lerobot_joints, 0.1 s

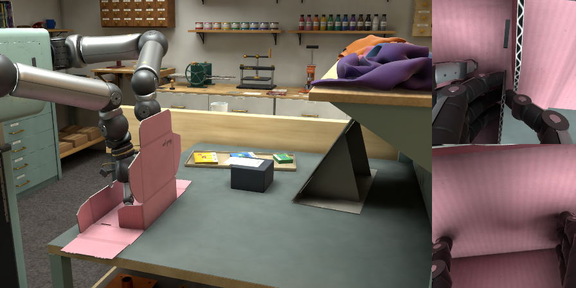R joints 91 19 -106 93 -65 -15 66, 581 -35 871, 29 8 -95, -14 99 4, 126, tips 0 -75 145, 23 74 147, 0 74 147, -23 74 147. L joints 97 20 -112 93 -66 -5 81, 573 85 882, 19 -1 -98, -14 99 -3, 0, tips 0 7 143, 23 -8 146, 0 -8 146, -23 -8 146. Torso joints 735. Base. Camera 1223 -974 1352, -40 88 -26, 91 41 0
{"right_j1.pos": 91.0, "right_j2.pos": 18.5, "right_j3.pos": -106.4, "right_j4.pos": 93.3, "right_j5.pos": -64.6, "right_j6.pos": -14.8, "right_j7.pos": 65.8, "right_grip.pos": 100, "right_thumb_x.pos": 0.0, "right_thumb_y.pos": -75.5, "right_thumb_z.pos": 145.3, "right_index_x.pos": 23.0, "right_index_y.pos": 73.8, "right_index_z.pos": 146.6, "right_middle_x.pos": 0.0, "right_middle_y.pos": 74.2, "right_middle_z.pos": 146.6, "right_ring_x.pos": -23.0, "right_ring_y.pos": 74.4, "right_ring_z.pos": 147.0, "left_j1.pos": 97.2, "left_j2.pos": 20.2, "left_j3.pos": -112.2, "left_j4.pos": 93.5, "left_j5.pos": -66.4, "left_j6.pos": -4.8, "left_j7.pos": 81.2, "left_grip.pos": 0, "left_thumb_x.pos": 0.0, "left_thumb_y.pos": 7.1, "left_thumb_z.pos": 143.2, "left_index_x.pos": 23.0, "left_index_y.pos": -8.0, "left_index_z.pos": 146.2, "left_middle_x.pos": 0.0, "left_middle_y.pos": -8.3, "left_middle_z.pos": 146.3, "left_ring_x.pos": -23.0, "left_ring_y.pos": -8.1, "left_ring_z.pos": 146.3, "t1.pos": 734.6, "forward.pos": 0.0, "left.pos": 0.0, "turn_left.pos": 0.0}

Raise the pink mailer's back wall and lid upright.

{"right_j1.pos": 89.9, "right_j2.pos": 18.2, "right_j3.pos": -107.3, "right_j4.pos": 92.4, "right_j5.pos": -63.6, "right_j6.pos": -15.6, "right_j7.pos": 65.2, "right_grip.pos": 93, "right_thumb_x.pos": 0.0, "right_thumb_y.pos": -63.4, "right_thumb_z.pos": 149.8, "right_index_x.pos": 23.0, "right_index_y.pos": 55.4, "right_index_z.pos": 151.6, "right_middle_x.pos": 0.0, "right_middle_y.pos": 74.2, "right_middle_z.pos": 146.7, "right_ring_x.pos": -23.0, "right_ring_y.pos": 74.3, "right_ring_z.pos": 147.0, "left_j1.pos": 95.9, "left_j2.pos": 19.6, "left_j3.pos": -113.0, "left_j4.pos": 91.8, "left_j5.pos": -65.9, "left_j6.pos": -4.8, "left_j7.pos": 80.3, "left_grip.pos": 0, "left_thumb_x.pos": 0.0, "left_thumb_y.pos": -3.1, "left_thumb_z.pos": 139.2, "left_index_x.pos": 23.0, "left_index_y.pos": -1.4, "left_index_z.pos": 143.7, "left_middle_x.pos": 0.0, "left_middle_y.pos": -1.1, "left_middle_z.pos": 143.9, "left_ring_x.pos": -23.0, "left_ring_y.pos": -0.1, "left_ring_z.pos": 143.4, "t1.pos": 732.7, "forward.pos": 0.1, "left.pos": 0.0, "turn_left.pos": 0.0}
